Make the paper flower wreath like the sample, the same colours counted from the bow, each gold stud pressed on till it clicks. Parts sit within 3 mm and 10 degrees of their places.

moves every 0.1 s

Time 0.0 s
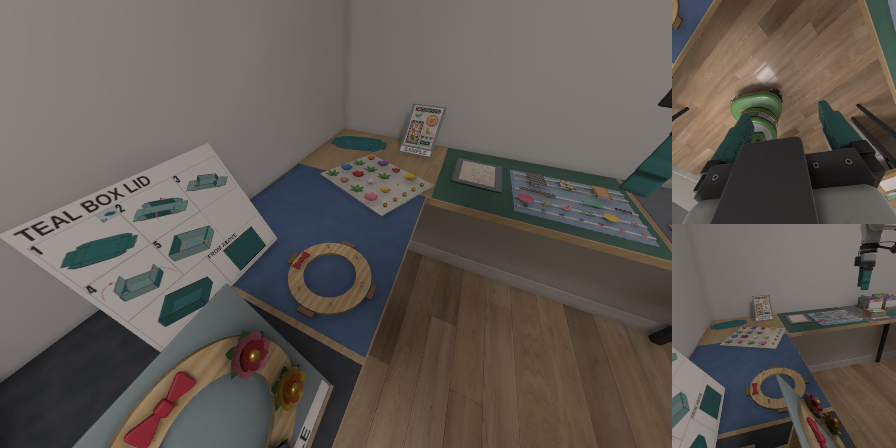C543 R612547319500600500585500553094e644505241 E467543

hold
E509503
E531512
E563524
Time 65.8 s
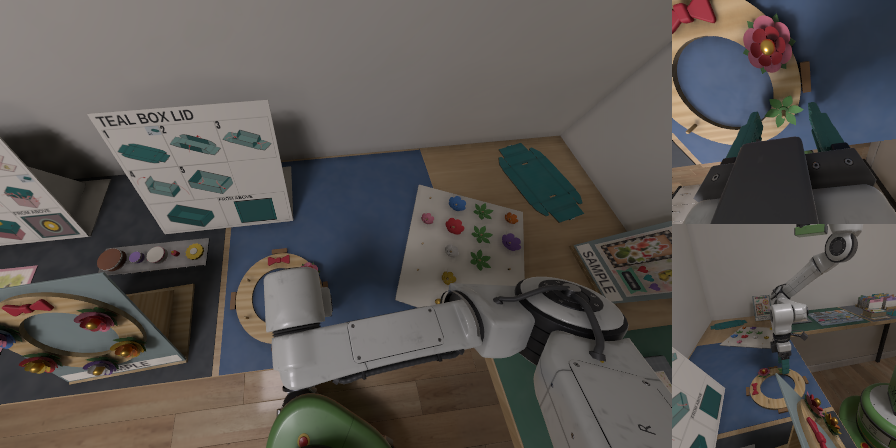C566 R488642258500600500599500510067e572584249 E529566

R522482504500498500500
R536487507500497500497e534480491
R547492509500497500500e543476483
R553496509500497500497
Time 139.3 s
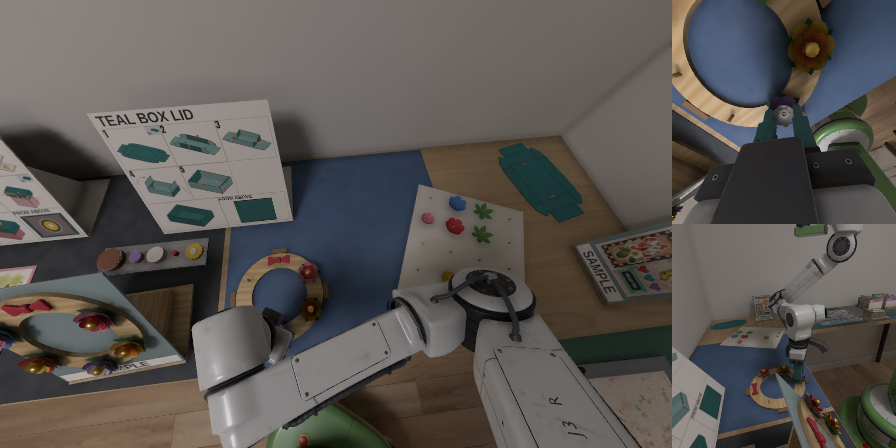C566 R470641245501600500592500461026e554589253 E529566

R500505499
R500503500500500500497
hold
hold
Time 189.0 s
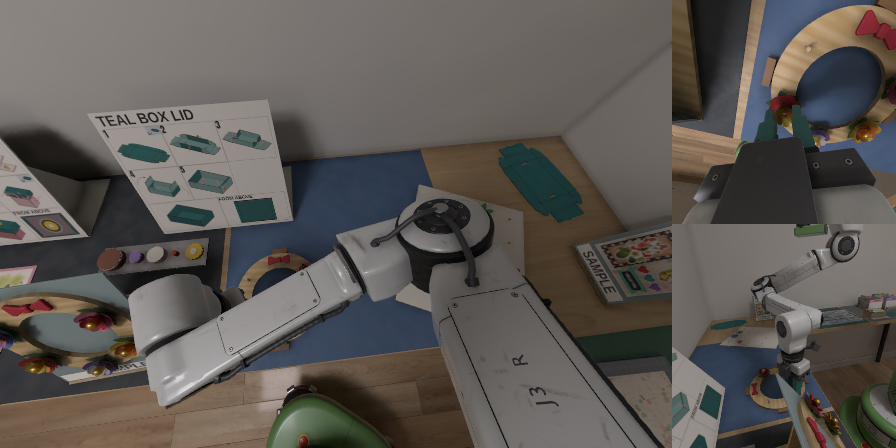C566 R450639254500600500582500557024e533568271 E529566

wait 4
R500500500
R500502500500499500500
R500503500
R500503500
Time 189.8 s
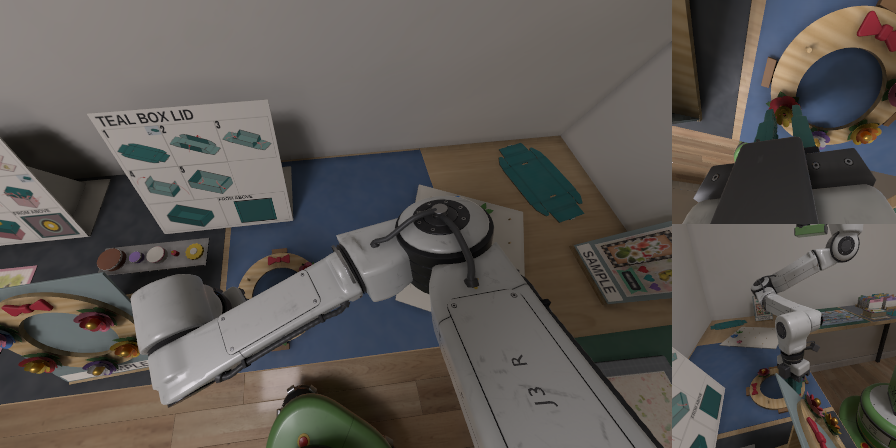C566 R450640254500600500582500558024e533569271 E529566

R500503500
R500504499
R500506499
R500506499
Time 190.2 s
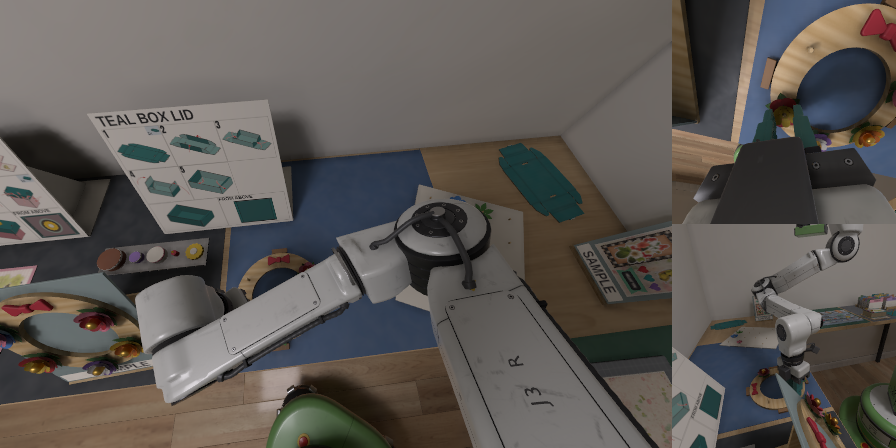C566 R450642254500600500582500558028e533570270 E529566

R500503500
R500501500
R500500500500500500497
hold
hold
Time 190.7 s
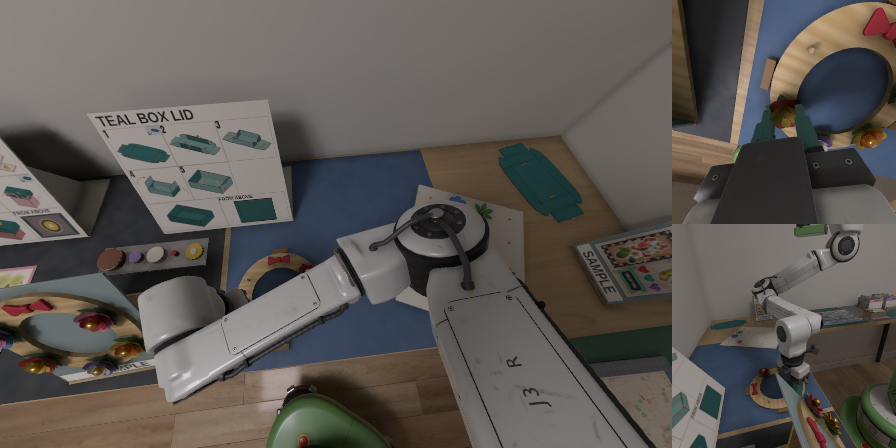C566 R450643254500600500582500558031e533570270 E529566

R500500500500500500509
hold
hold
R500499500501500500510
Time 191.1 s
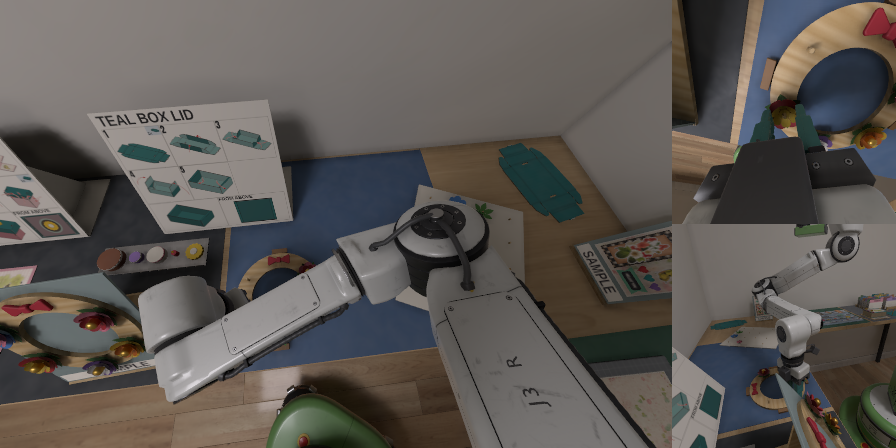C566 R450643254500600500582500558037e533570270 E529566

R500499500501500500509
R500500500500500500500
hold
hold
hold
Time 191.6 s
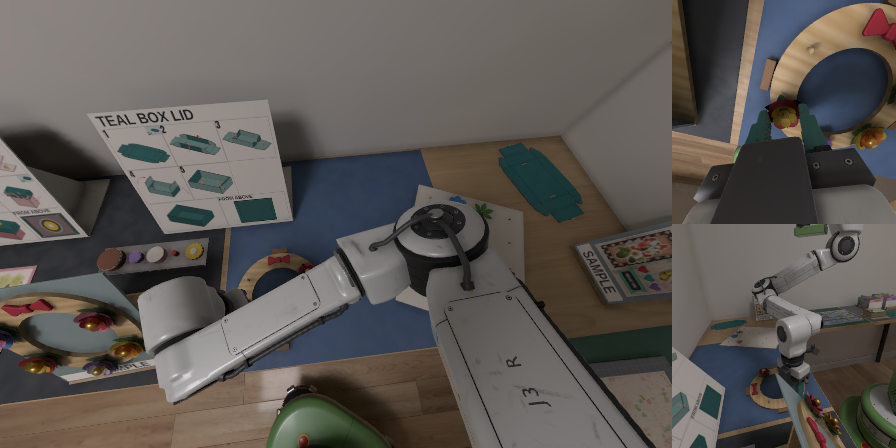C566 R450643254500600500582500558042e533570270 E529566

hold
hold
R503493500500500500497
R507487501500501500496
R517486503500503500500
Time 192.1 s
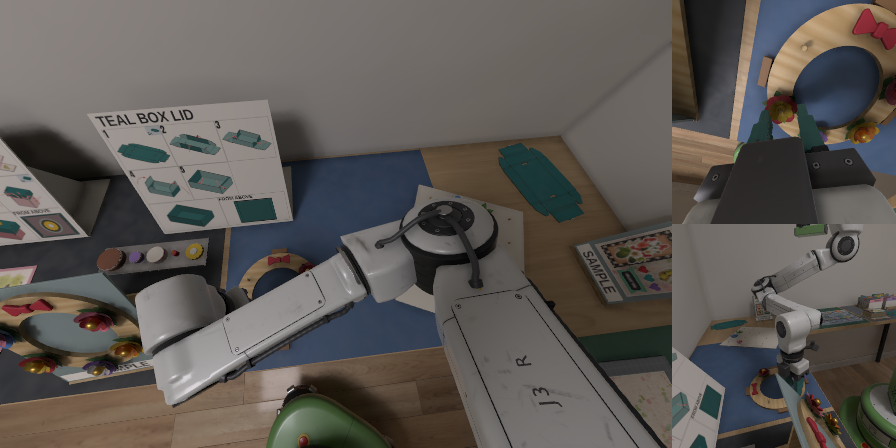C566 R452639255500600500582500557038e535569270 E529566

R528490504500503500497e529493501
R540493506500503500500e540491499
R547495508500503500497e548491495
R550497509500504500500e552491491
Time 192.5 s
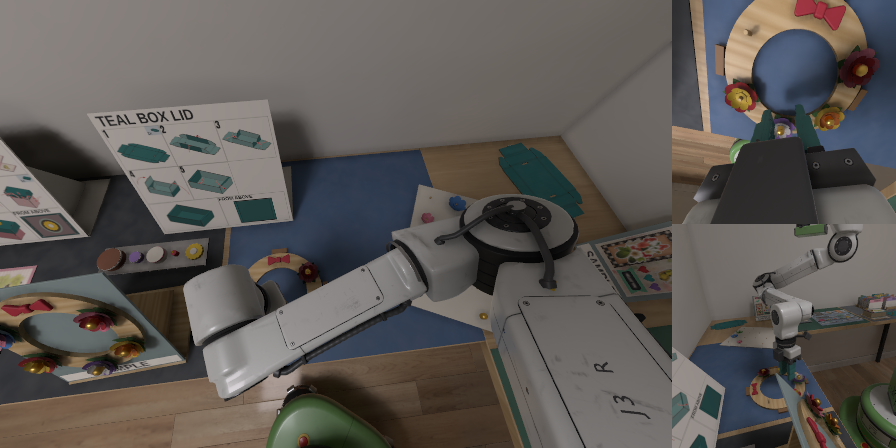C566 R469637257499600500585500553032e551566269 E529566

R552499509500504500497e552490487
R553500508500503499500
R553500509500503499497
R553500509499503500500
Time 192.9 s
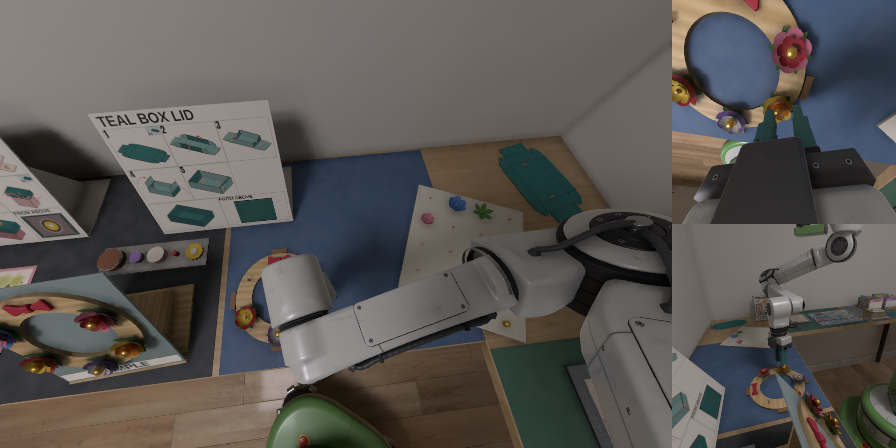C566 R492637261500600500587500548026e573562262 E529566

R553500509500503500497e549483475
R553499508500504500500e546481473
R553499507500504499500e543481471
R554500505500504499500e541482467
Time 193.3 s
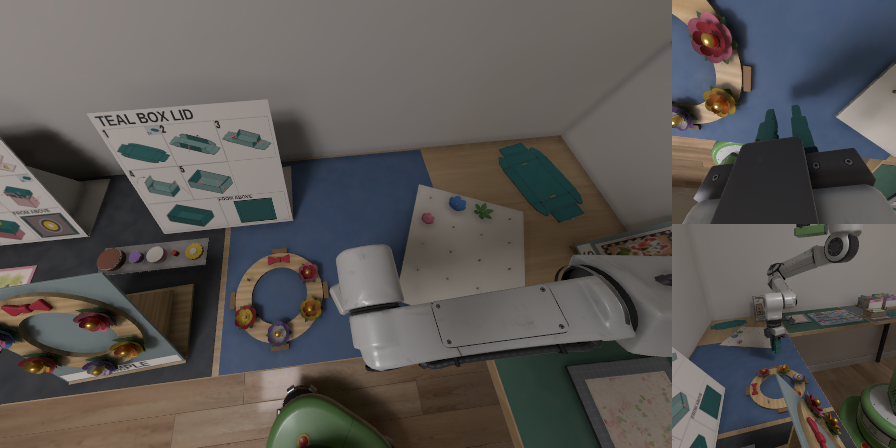C566 R514636264500600500590500544023e593554250 E529566

R553500503500503500500e538480465
R553500501500503500500e536478463
R554500499500503500497
R554499497500504500500
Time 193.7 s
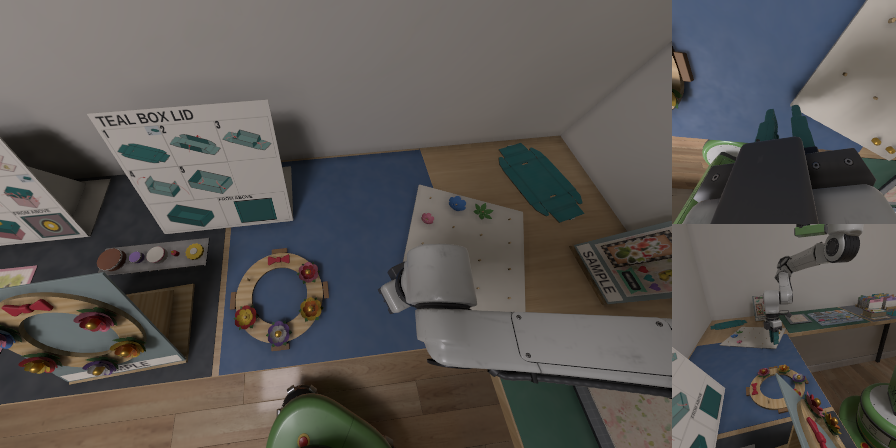C566 R537637263500600500592500540023e608546234 E529566

R553500494500504500500
R553500492500503499500
R553500490500503499500e518477461
R552500489500503500500e515477461
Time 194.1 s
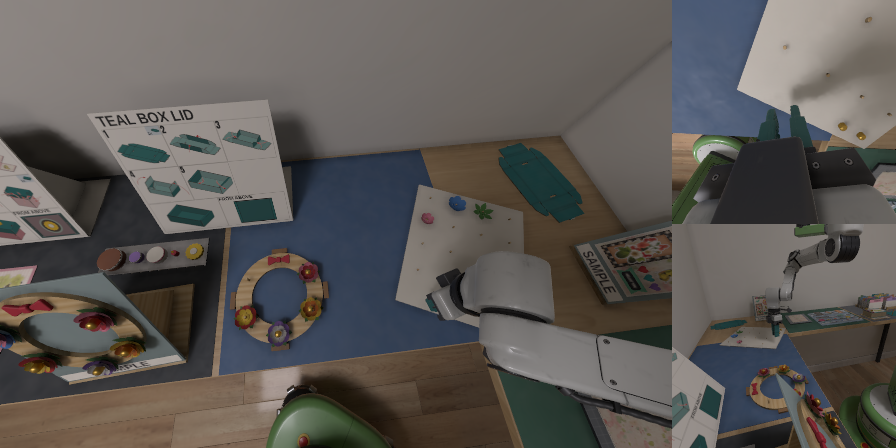C566 R560637260500600500594500535020e618537215 E529566

R552500488500504500500e512478463
R550501488500504500500e510490459
R546502490500503500500e508500457
R537504491500503500500
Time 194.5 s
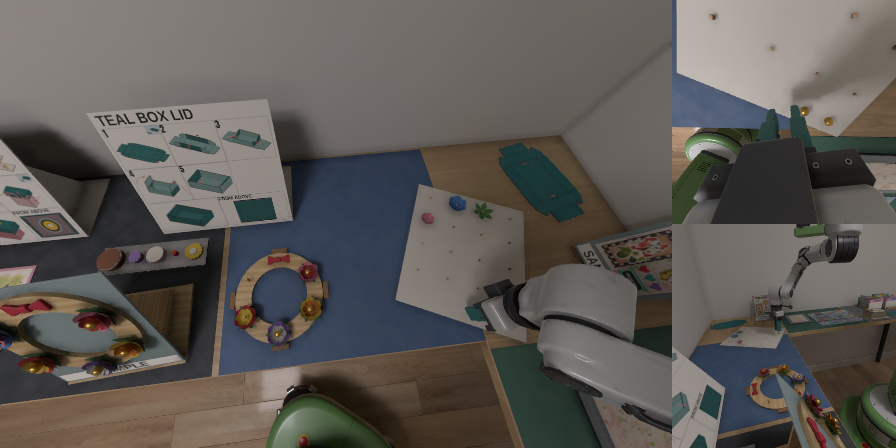C566 R580637255499600500595500530020e622532198 E529566

R529506493500503499500
R519507495500503499500e501504487
R511508498e500511491
R504506499500501500500e500513491
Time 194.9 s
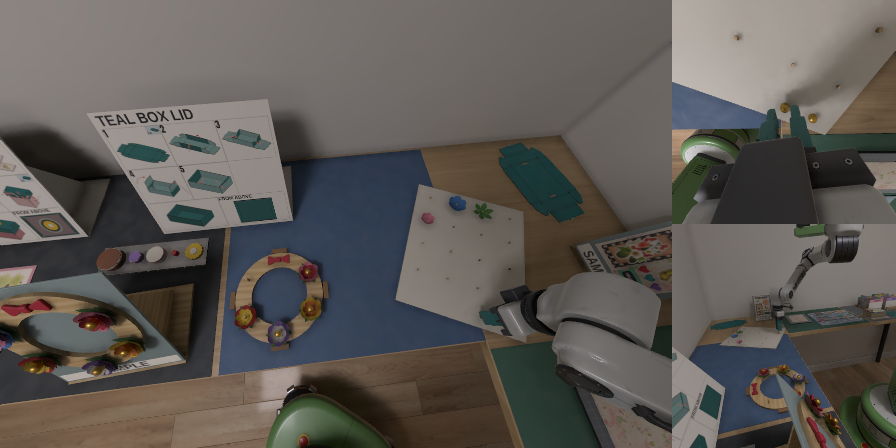C566 R587641253500600500596500527020e623534191 E529566

R501504500e499514494
Re499510496
hold
hold
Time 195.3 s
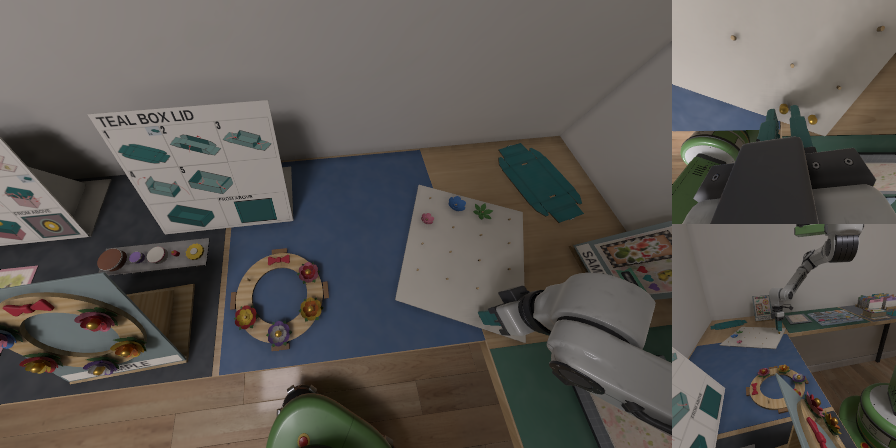C566 R588642253500600500596500527020e623538189 E529566

hold
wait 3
R499506500
R500511500
R500511500
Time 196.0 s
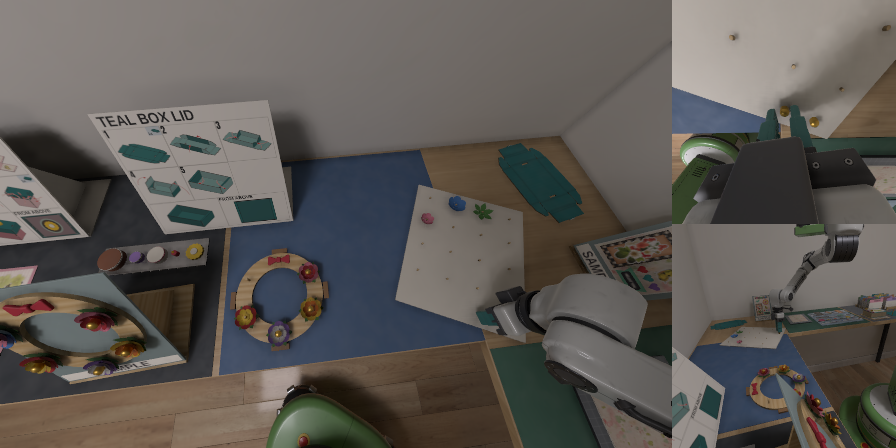C566 R587644253500600500596500527020e622540189 E529566

R500506499
hold
R500500500
R500500500500500500480
hold
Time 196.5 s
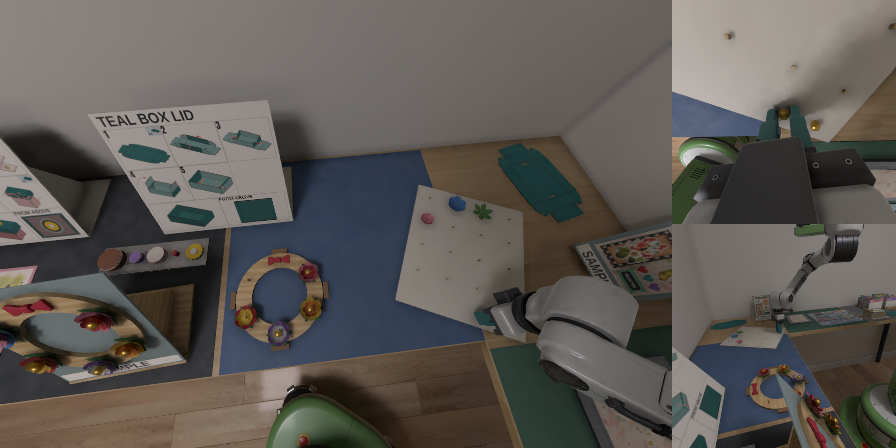C566 R588646253500600500596500527020e622541189 E529566

hold
hold
hold
hold
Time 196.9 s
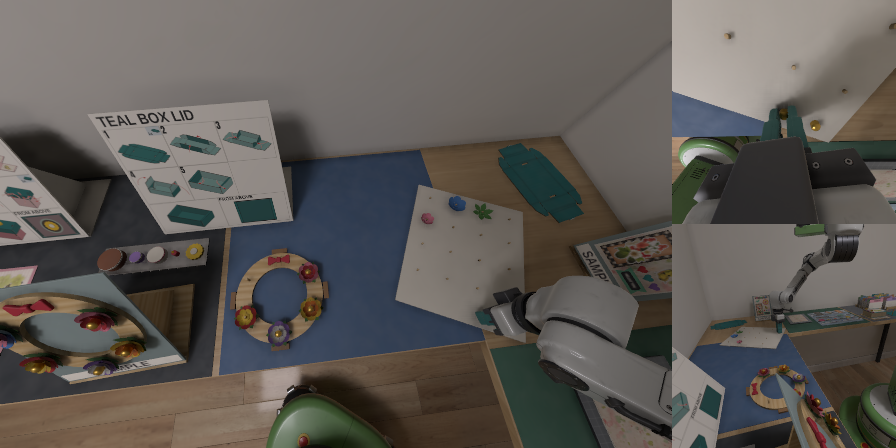C566 R588646253500600500596500527013e622541189 E529566

hold
hold
R500492500
R498484501
R490479502
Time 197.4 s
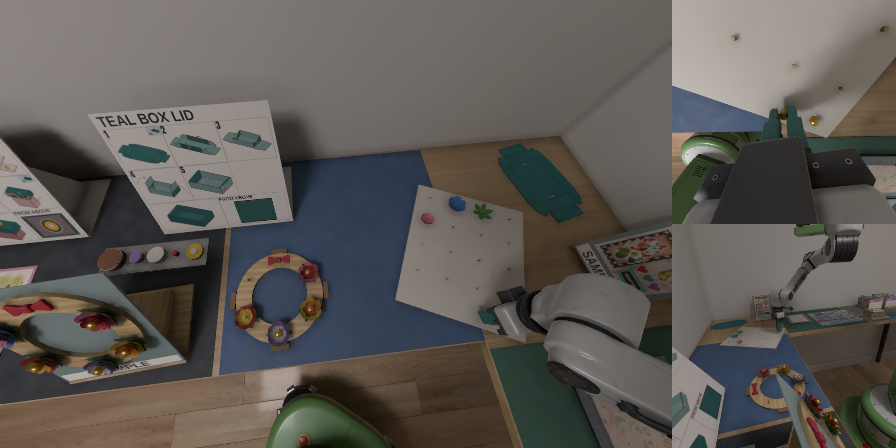C566 R587641253500600500596500526013e623539189 E529566

R479479504
R465483508e499497521
R455489510
R449493512
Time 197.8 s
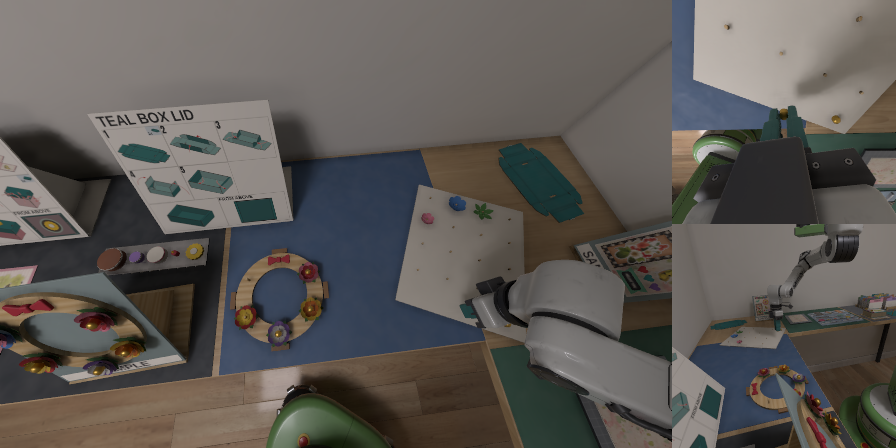C566 R571635257500600500596500527013e622538196 E529566

R447496512
R446499512e487522543
R446500511e483521546
R446500509
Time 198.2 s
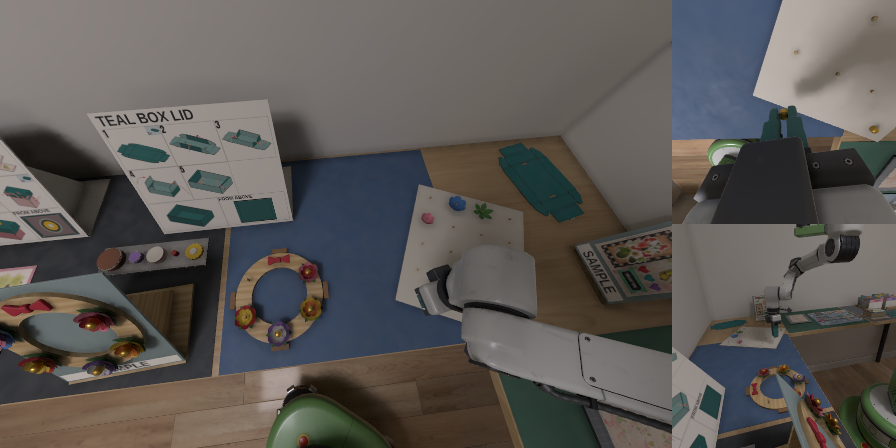C566 R548634262500600500596500527013e617547214 E529566

R445500507
R445500505
R445500502e469522542
R445499500e465520541
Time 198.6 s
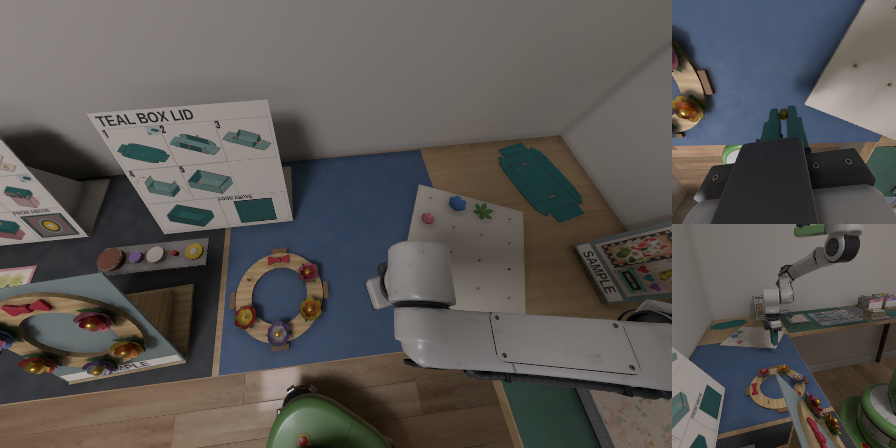C566 R525634264500600500596500527013e606557233 E529566

R445499498e462520539
R445500495
R445500493
R445500492
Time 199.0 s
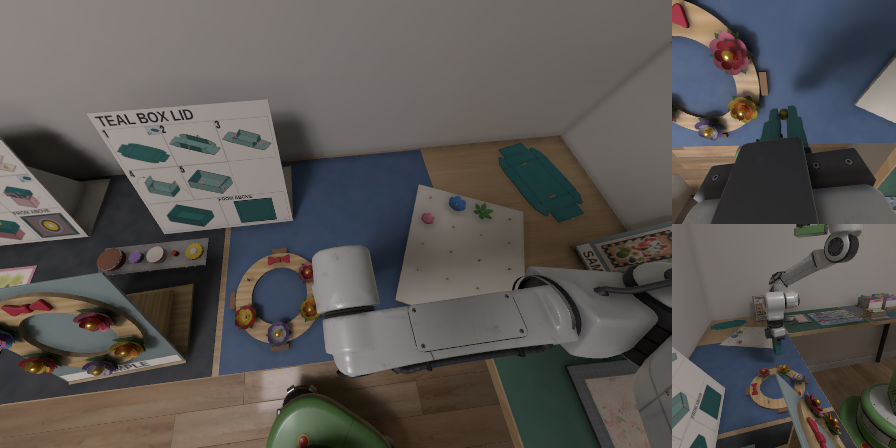C566 R501634262500600500596500527013e588566249 E529566

R446500491e451517527
R446500490e449515525
R445499490e448514521
R446500491e446512518
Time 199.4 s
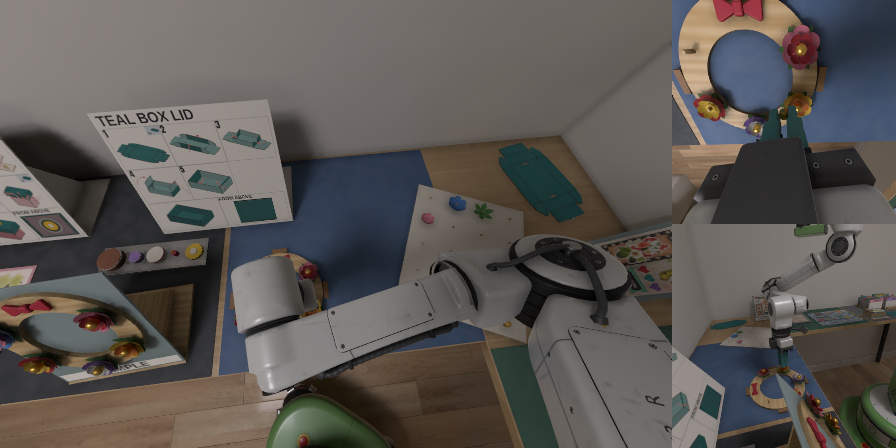C566 R478634258500600500596500526013e566573260 E529566

R446500491
R449502491
R452503491
R461504493
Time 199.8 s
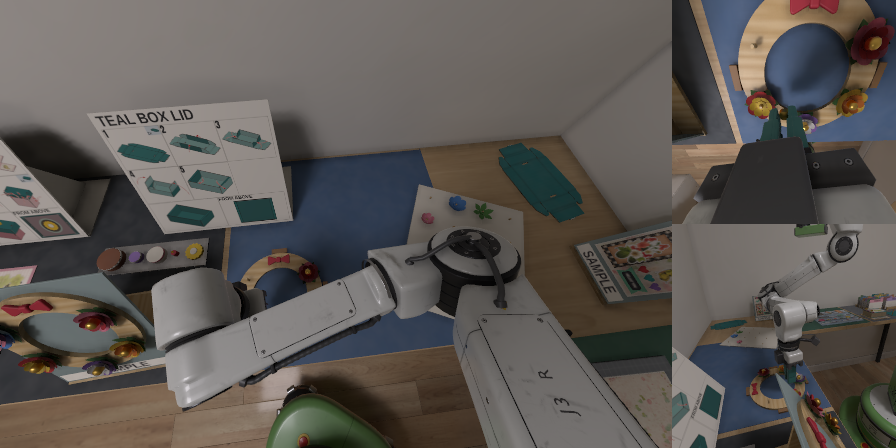C566 R457635255501600500596499527013e544578265 E529566

R470505495e470502502
R481507497
R490508499
R497507499
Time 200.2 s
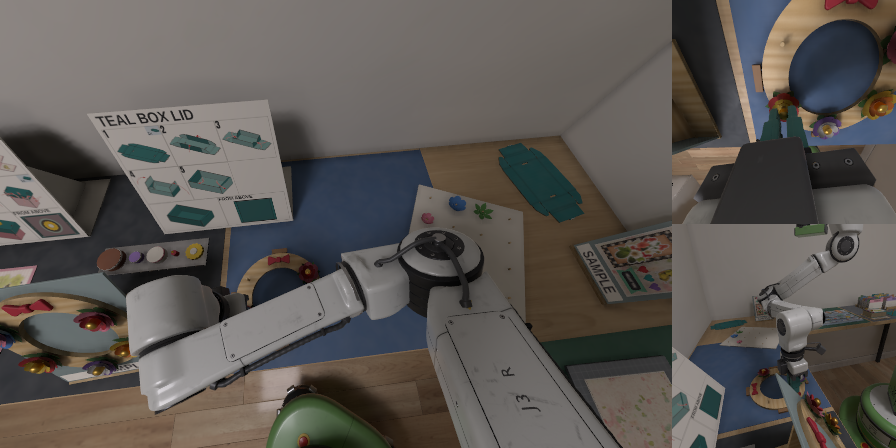C566 R450639254500600500596500526013e535579265 E529566

R499504499
R500502500
hold
hold
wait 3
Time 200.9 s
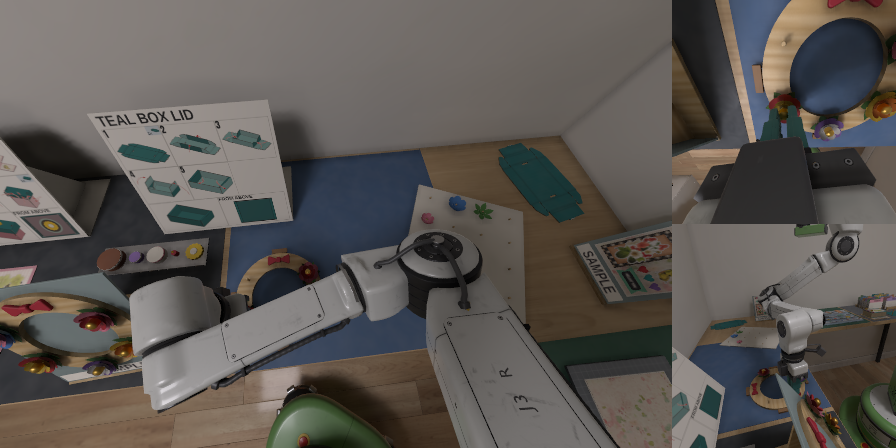C566 R450639254500600500596500527013e535580265 E529566

hold
R500502500
R501505500
R501505500
R500505500
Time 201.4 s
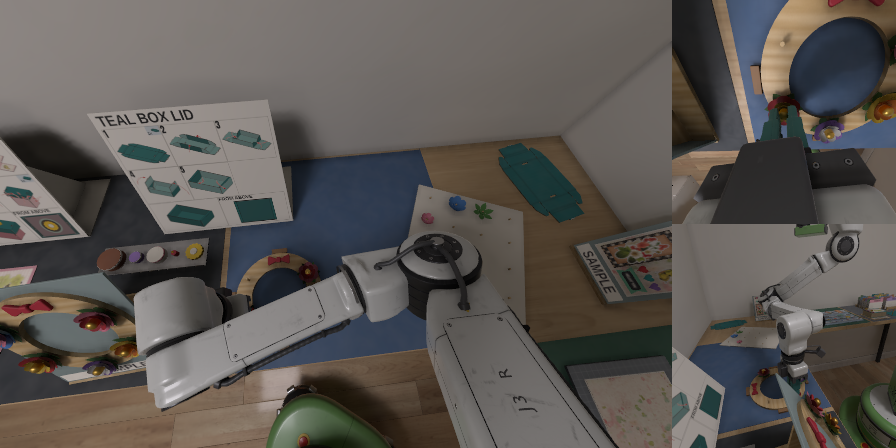C566 R450641254500600500596500527013e535580264 E529566

R500505500
R500505500
R500506500
R500507500
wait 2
R500504500
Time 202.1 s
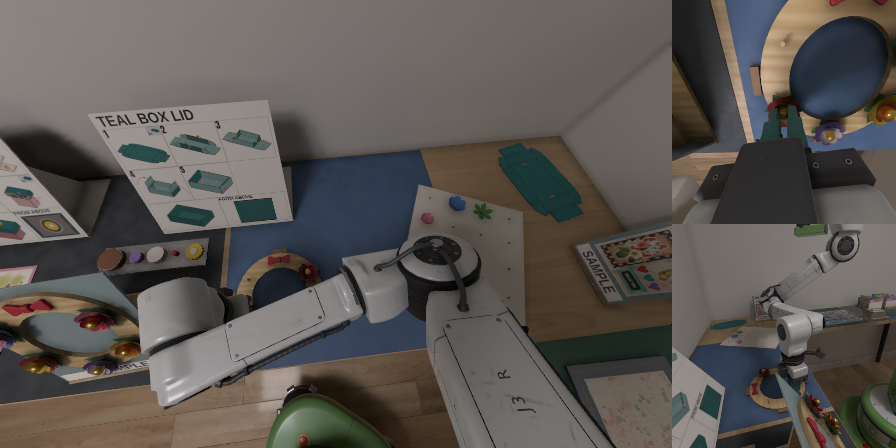C566 R450642254500600500596500527013e535581264 E529566

R500500500
R500498500
R500497500
hold
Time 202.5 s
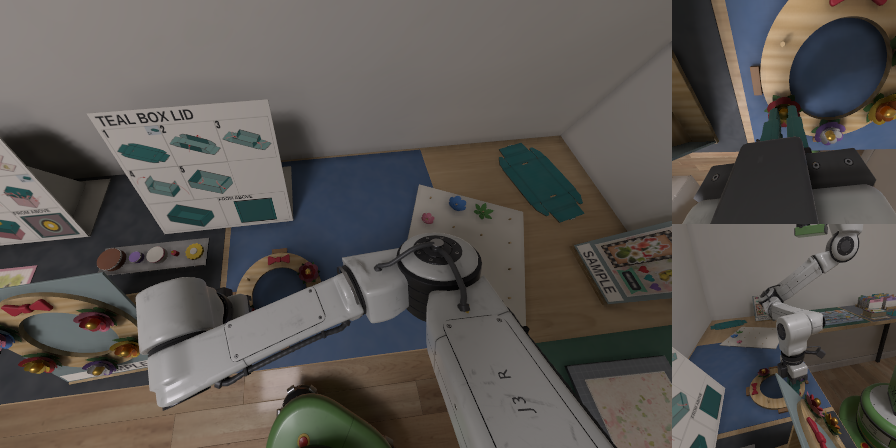C566 R450641254500600500596500527013e535581264 E529566

hold
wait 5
R500501500
R500501500500500500510
R500501500500500500508
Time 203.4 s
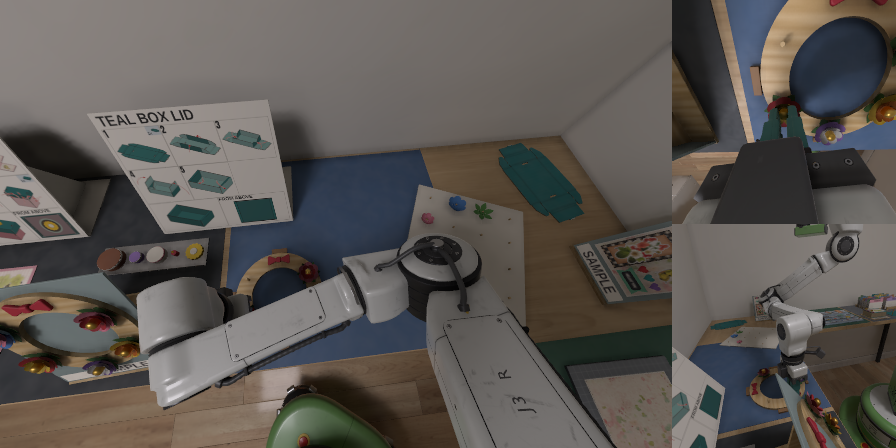C566 R450642254500600500596500527013e535581264 E529566

hold
hold
hold
hold
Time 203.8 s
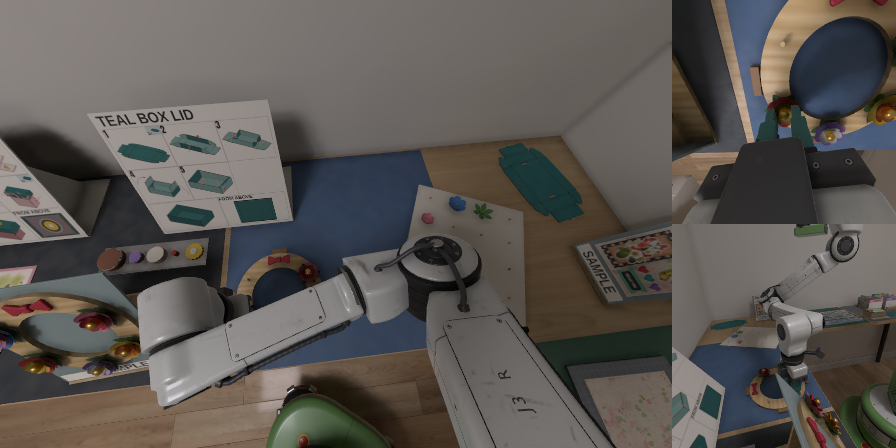C566 R450642254500600500596500527021e535581264 E529566

hold
hold
R502494500500500500540e502495504
R507488502500501500540
R517488508500501500540
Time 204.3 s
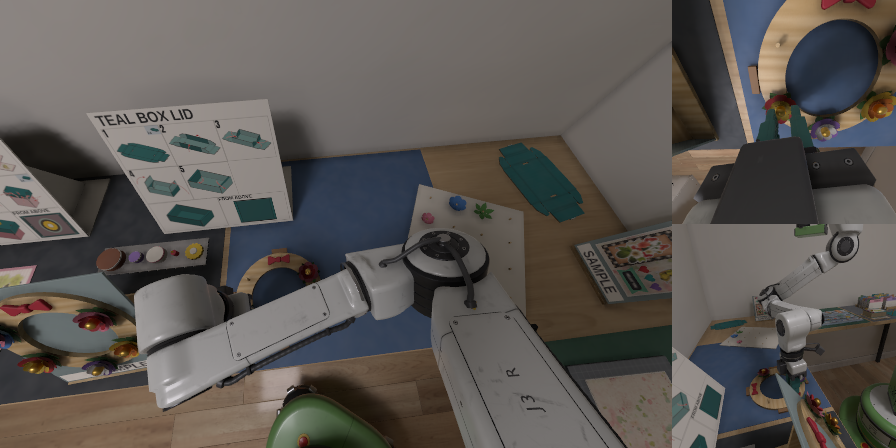C566 R452638255500600500597500526021e536579265 E529566

R528492513500502500540
R539495517500502500540
R545496520500502500536e546490495
R549498522e549487493
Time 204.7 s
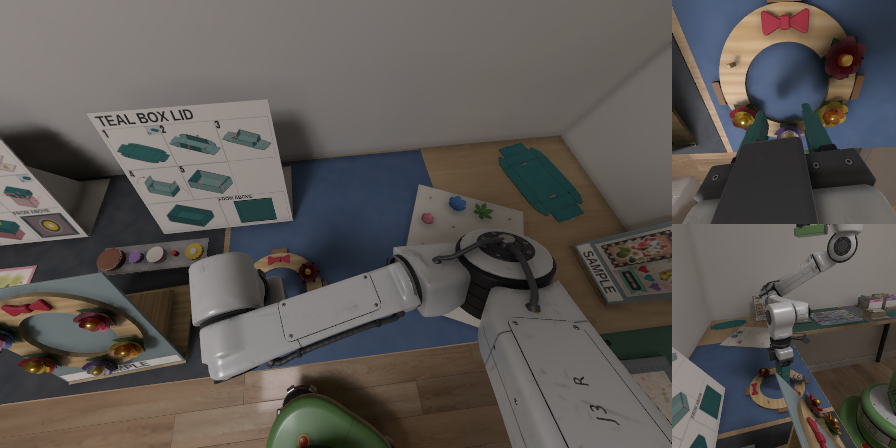C566 R469637262500600500597500523054e552577263 E529566

R551499522500502499500e549488490
R551500522e548489486
R551500522500502500500e546487484
R551500523500502500500
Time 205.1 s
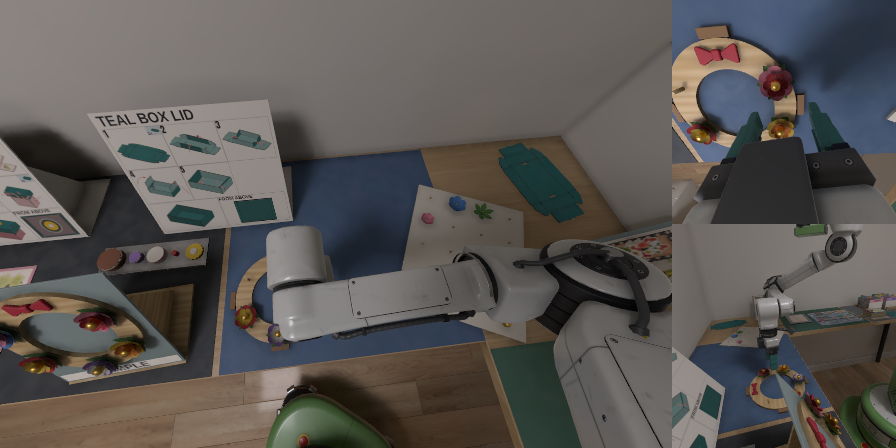C566 R491637272500600500598500521068e573571257 E529566

R552500523
R551499523500502500500
R551499523e534484480
R551500523500502499500e531482481
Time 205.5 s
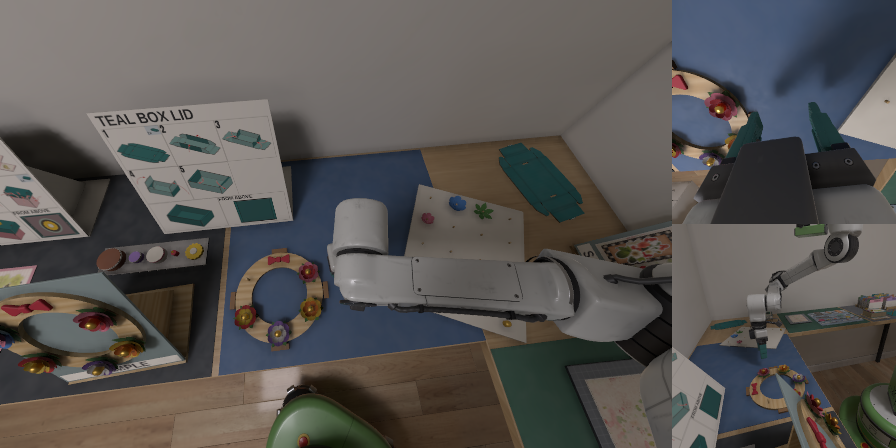C566 R513636281500600500598500518068e589565248 E529566

R552500523500502499500
R551500522500502500500
R551499523500502500500
R551499523500502500500e519486484
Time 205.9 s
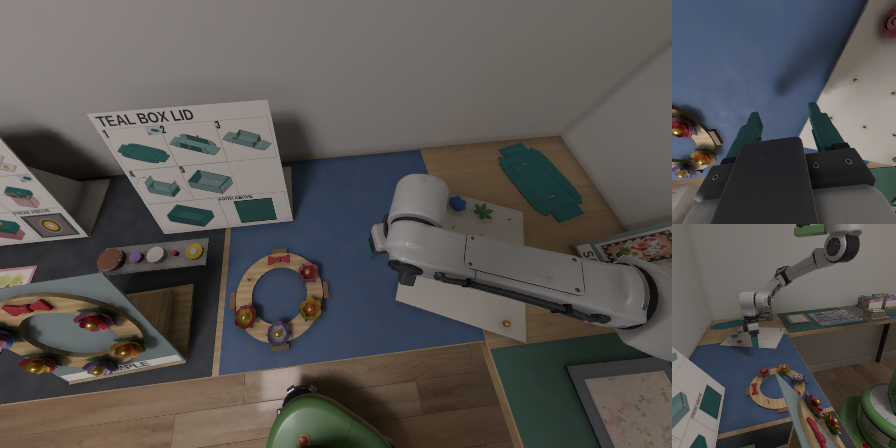C566 R535637291500600500599500515068e600560239 E529566

R552499523500502500500e516486486
R551500522500502500500e513488488
R551500523e510490490
R551499523500502499500e508491492
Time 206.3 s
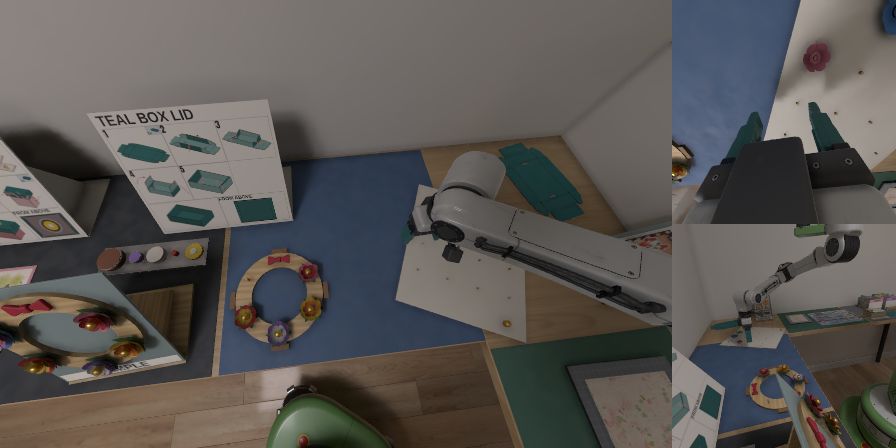C566 R557637300500600500599501513068e606554234 E529566

R551499523e506492494
R551500522500502500500e504493497
R551500522501502500500e503494498
R551499523501502500500e500495503
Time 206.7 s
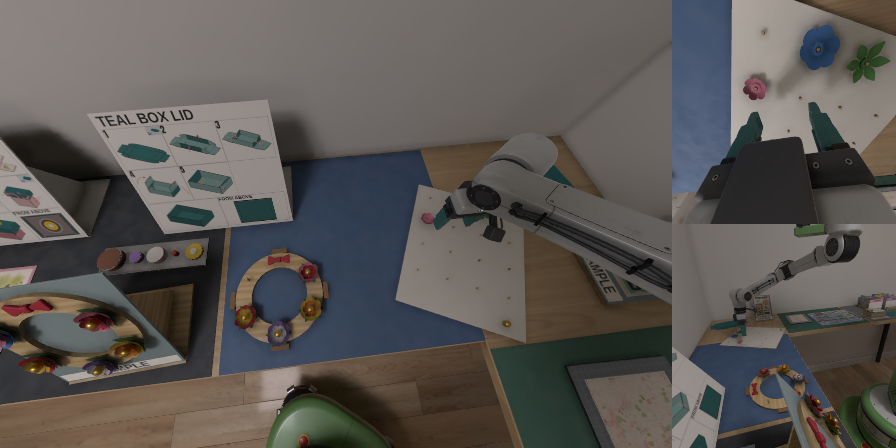C566 R579637309499600500599501510068e608552232 E529566

R551500522500502499500
R548501522500502499500
R544503520
R537504516501502500500
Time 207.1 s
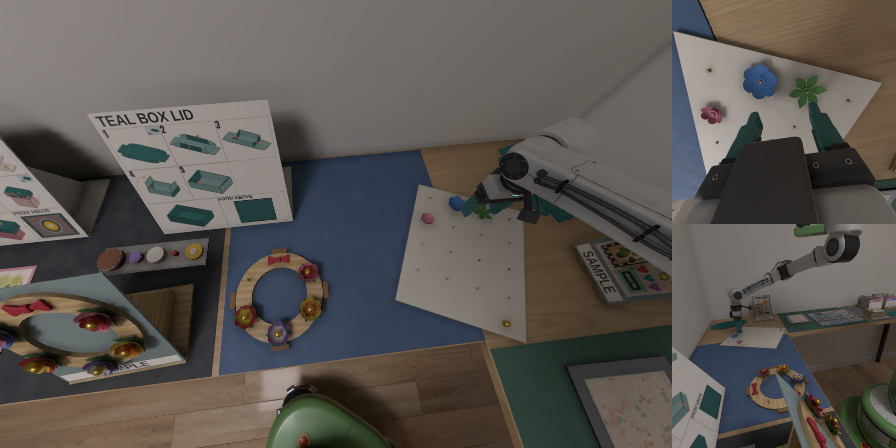C566 R599638318500600500600500508068e606552236 E529566

R529505512
R518507508
R510508505500501499500
R504506502
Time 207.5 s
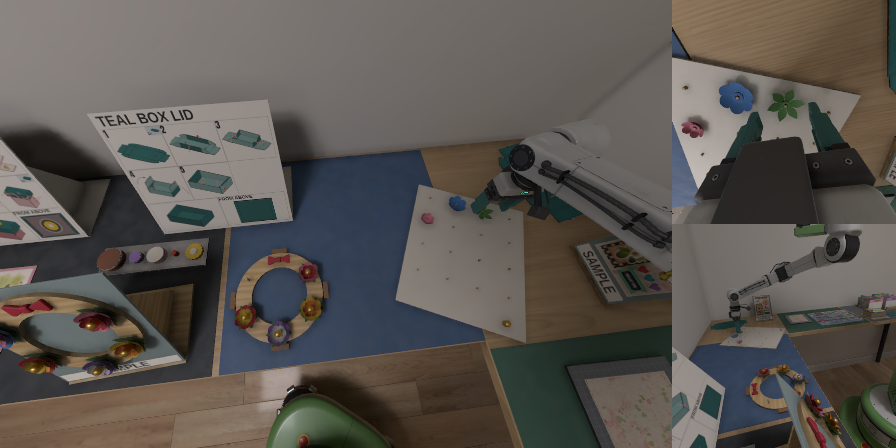C566 R606641321500600500600500506068e603554239 E529566

R501504500e499499503
hold
hold
R500499500
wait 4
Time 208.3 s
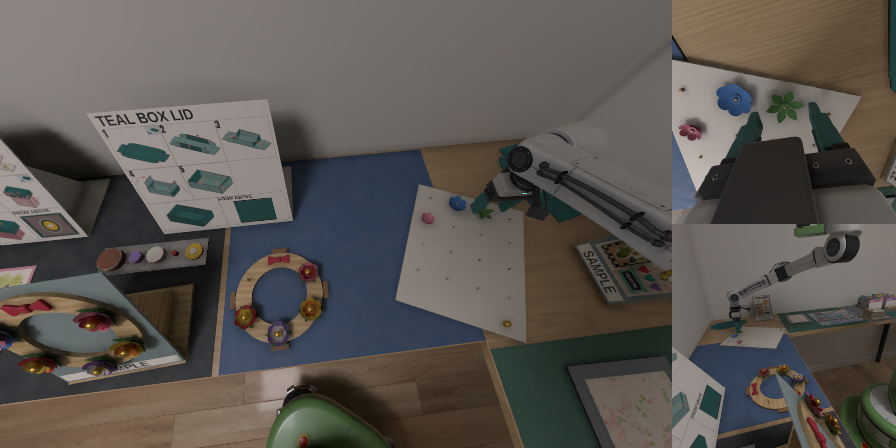C566 R606641321500600500600500506068e602553240 E529566

R501507501
R501514501500499500500
R500514501
R500508500
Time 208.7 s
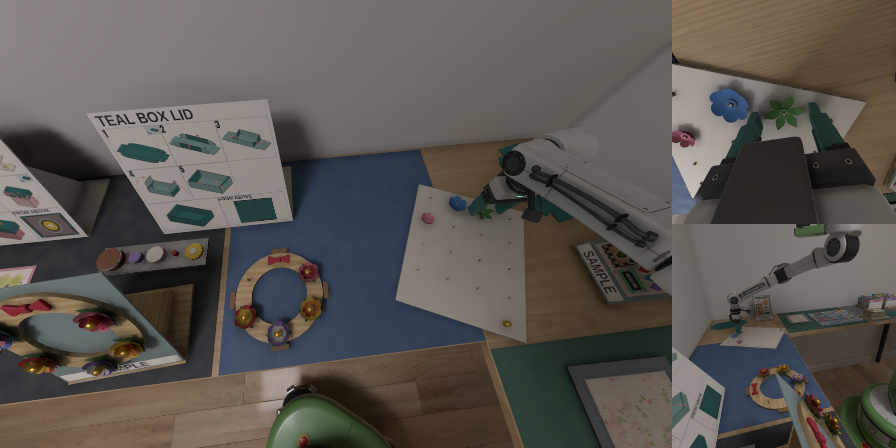C566 R607645321500600500600500506068e600556241 E529566

hold
hold
R500499500500500500497
R500499500500500500496
hold
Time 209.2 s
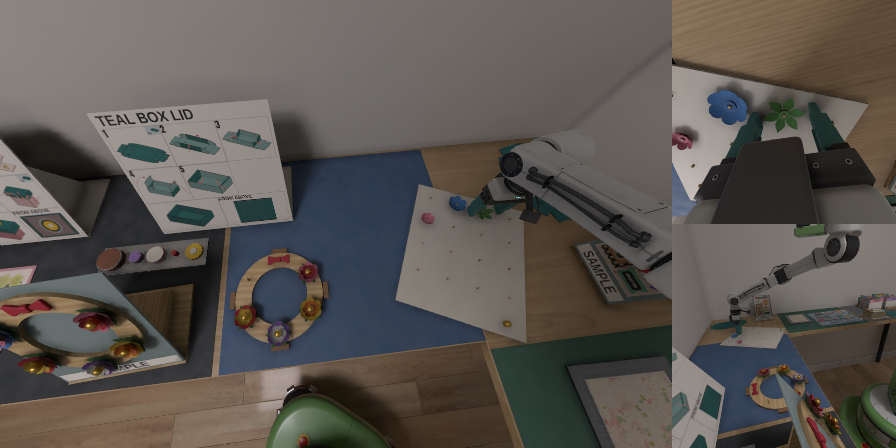C566 R607646321500600500600500507067e600557241 E529566

R500500500
R500500500500500500497
hold
R500499500500500500497
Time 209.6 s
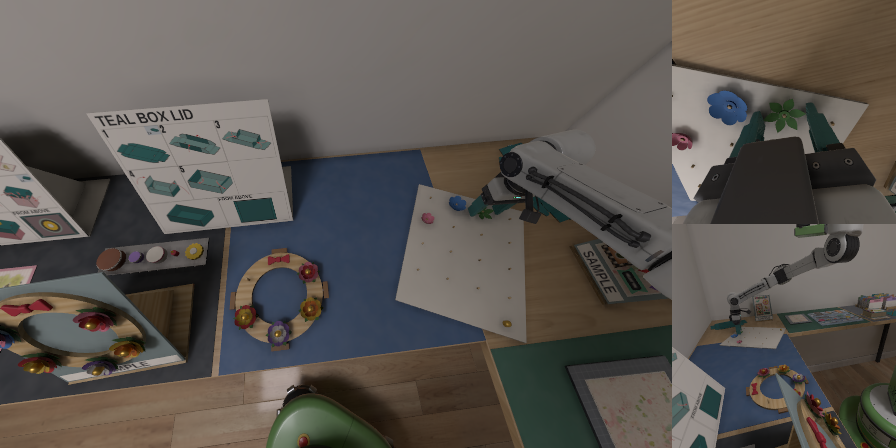C566 R607646321500600500600500507059e600557241 E529566

hold
hold
hold
R500497499
R500493499
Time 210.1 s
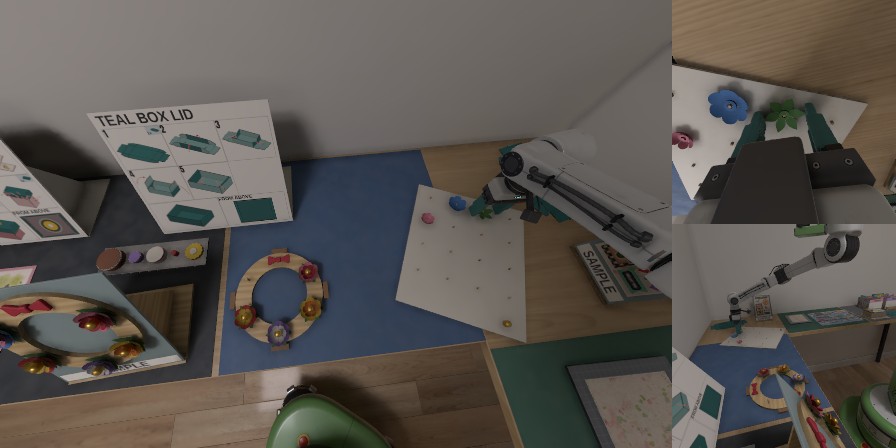C566 R607645321500600500600500506058e600556241 E529566

R499485499
R495479499
R484476495e510485494
R471476491e512483491
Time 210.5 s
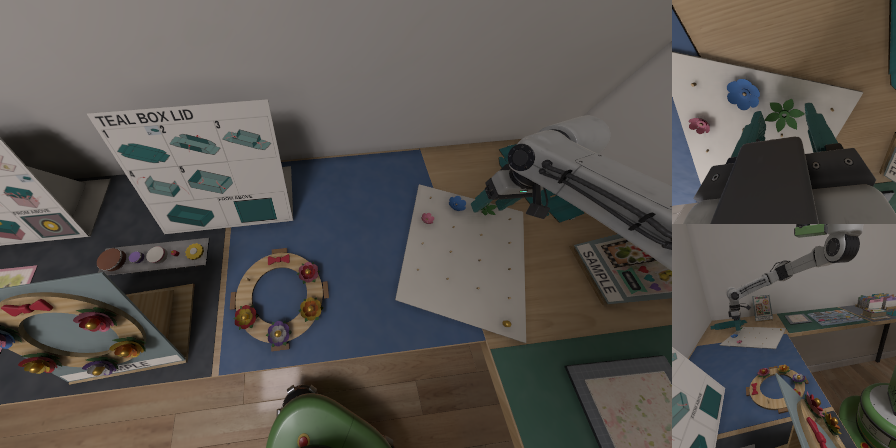C566 R602637320501600500600499506058e604552239 E529566

R460481488e510488491
R453488486e506494494
R448494485e503498495
R448497484500499501500e500501500
